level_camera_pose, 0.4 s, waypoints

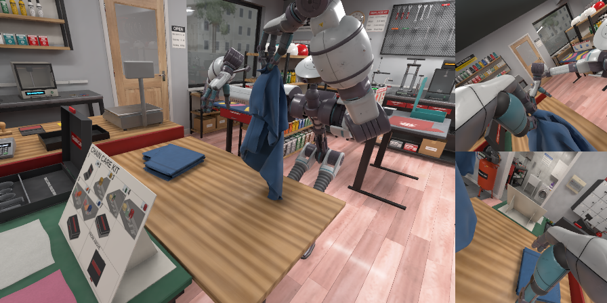R -35 249 1127, 0 100 0, -70 0 -72, 119, tips 21 -14 152, 30 130 154, 6 130 155. L 141 25 853, -17 94 30, 48 34 -81, 0, tips 22 -41 153, 31 -61 154, 6 -58 153. Base. Camera 572, 2 39 92, 100 -5 0
R491562532500600500430500428119t500500500i500500500m500500500 L535506463483594530548534419000t500500500i500500500m500500500 B500500500

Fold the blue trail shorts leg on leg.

Lt502471490i498520491m501506496
